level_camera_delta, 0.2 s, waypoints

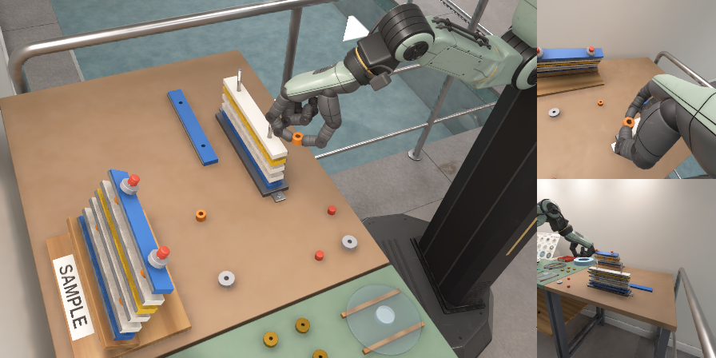R 109 643 650, -11 94 -32, -93 1 36, 5, tips 23 39 128, 24 73 130, 8 54 76, -14 52 68. Base. Camera 812, 7 75 66, 100 -9 0

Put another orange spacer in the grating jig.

R489491514500479501495t500503499i500497499m500500500r500500500
